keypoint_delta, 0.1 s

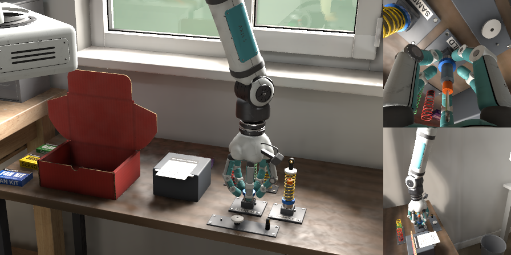R 142 613 1191, 0 100 -1, -91 0 41, 36, tips 0 -26 146, 25 -8 147, 16 21 146, -15 21 147, -25 -8 146. Base. Camera 661, 0 36 93, 100 -1 0

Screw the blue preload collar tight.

R500500500490501504510501496t500505500i495502500m495494500r503496500l504501500
